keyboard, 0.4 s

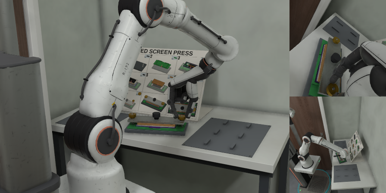R 124 452 1338, -5 100 3, -88 -6 47, 5, tips 11 47 177, 33 84 179, 9 63 98, -14 58 88, -31 57 79. Base. Camera 519, -1 27 96, 100 3 0

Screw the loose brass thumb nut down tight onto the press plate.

> x5 thumb 4 1 -2 index -5 1 1
